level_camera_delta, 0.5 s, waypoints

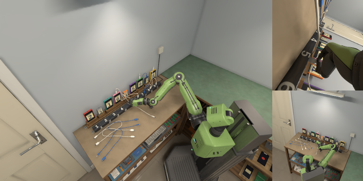R -78 973 837, -63 22 74, -77 -5 -64, 0, tips 14 40 107, 19 52 109, 7 45 63, -10 43 56. Base. Camera 1041, -2 72 70, 100 3 0

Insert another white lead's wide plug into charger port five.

R498501502t507522484i505480483m500500500r500500500 B500500500
